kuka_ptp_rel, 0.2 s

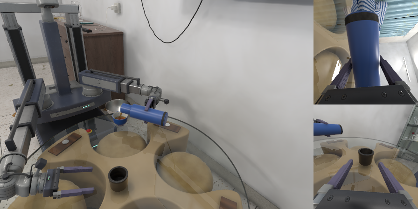R joints 16 145 145 -104 86 -89, 793 -143 523, 34 91 -25, 94 -35 -1, 80. L joints 31 40 61 -95 83 1, 625 236 561, 60 -79 -9, 7 -6 100, 72. Torso joints 93. Camera 1248 -248 1097, -65 57 -51, 63 77 6

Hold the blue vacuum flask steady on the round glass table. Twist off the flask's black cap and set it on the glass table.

L: PTP_REL {A1 -0.02, A2 -0.5, A3 -0.6, A4 -0.23, A5 -0.04, A6 -0.39}
L: GRIP(63.8)
